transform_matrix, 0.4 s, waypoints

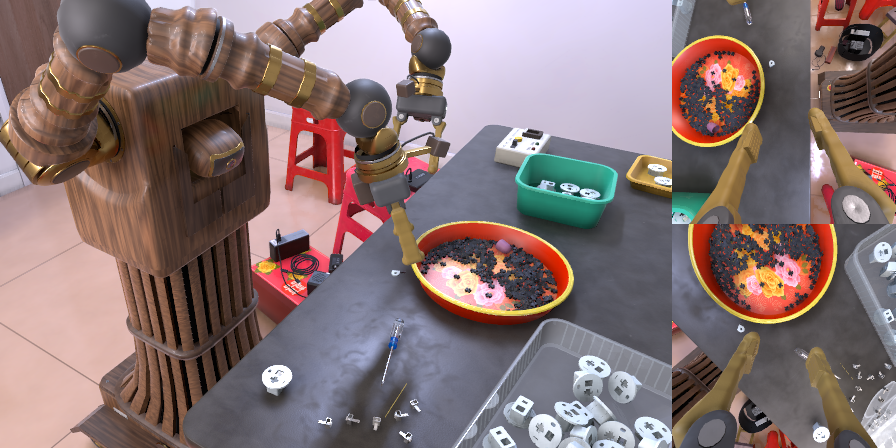R 537 -41 128, 27 20 -94, 59 -81 0, 60. L 439 188 133, 13 -51 -85, -97 -25 0, 60. Camera 792 -654 557, -44 73 -53, 85 53 1
right matrix: 0.762 0.587 0.273 0.537 0.553 -0.809 0.198 -0.041 0.337 0.000 -0.942 0.128; gripper: 0.060
left matrix: 0.208 -0.969 0.131 0.439 -0.826 -0.245 -0.507 0.188 0.523 -0.003 -0.852 0.133; gripper: 0.060

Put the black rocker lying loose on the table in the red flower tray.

done
